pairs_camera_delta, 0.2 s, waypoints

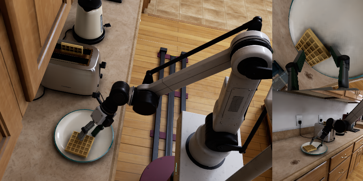R -201 187 1179, -56 71 43, 57 -4 82, 65. Camera 1130, 16 -58 -80

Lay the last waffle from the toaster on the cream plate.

position x=+15 y=-7 z=+7 rotation rx=+0.5 ry=+0.6 rz=-0.3
